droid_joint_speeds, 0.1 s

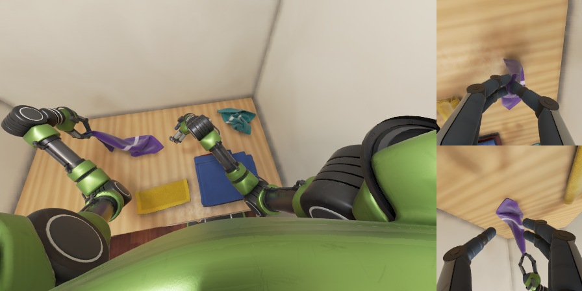R joints -32 4 113 -9 -65 -112, 517 108 1001, 17 65 -74, -95 32 6, 44, tips 0 -31 146, 12 30 146, -12 30 147. L joints 35 25 99 32 -91 140, 577 490 1041, 9 0 -100, 96 -26 8, 0, tips 0 9 145, 12 -4 147, -12 -8 145. Torso joints 678. Base. Head -12 64. Camera 94 -11 1662, 43 -9 -90, -21 -98 0

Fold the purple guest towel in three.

[0.03, -0.03, 0.03, 0.02, 0.00, -0.03, 0.65, 0.000, 0.000, 0.000, 0.000, 0.000, 0.000, 0.000, 0.000, 0.000, -0.02, -0.03, 0.04, -0.01, 0.00, 0.02, 1.00, 0.000, 0.000, 0.000, 0.000, 0.000, 0.000, 0.000, 0.000, 0.000, 0.000, 0.000, 0.017, 0.00, 0.00, 0.00]
